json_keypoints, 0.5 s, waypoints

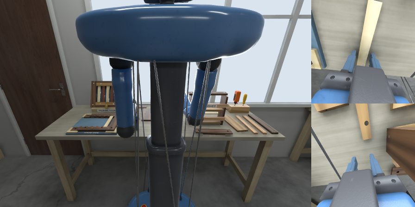R 445 -148 81, 0 0 -100, 0 -100 0, 40. L 337 229 18, 0 0 -100, -6 -100 0, 43. Base. Camera -650 44 648, 92 0 -38, 0 -100 0
{"right": {"points": [445.2, -147.9, 200.7, 445.2, -117.9, 80.7, 445.2, -177.5, 80.6]}, "left": {"points": [337.1, 229.2, 137.7, 335.3, 197.6, 17.7, 339.0, 260.2, 17.6]}, "base": [0.0, 0.0, 0.000]}

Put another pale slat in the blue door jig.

{"right": {"points": [444.2, -148.2, 200.6, 445.3, -117.9, 80.7, 445.3, -177.5, 80.5]}, "left": {"points": [337.2, 229.3, 134.1, 336.8, 217.6, 14.1, 338.1, 240.3, 14.1]}, "base": [-0.3, -0.2, 0.000]}
